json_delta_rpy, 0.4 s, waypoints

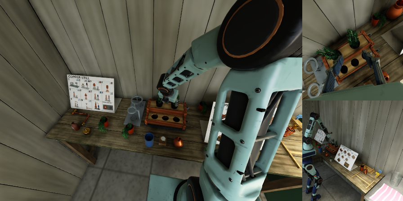R 529 95 233, 47 -17 -87, -33 -94 0, 74. Base. Camera 0 147 759, 70 11 -71, 15 -99 0

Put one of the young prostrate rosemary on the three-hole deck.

{"arm": {"position": {"x": -76.4, "y": 125.0, "z": -20.8}, "rotation": {"roll": 1.4, "pitch": 5.8, "yaw": 2.0}, "grip": 0.65}, "base": {"forward": 0.0, "left": -0.3, "turn_left": 0.0}}
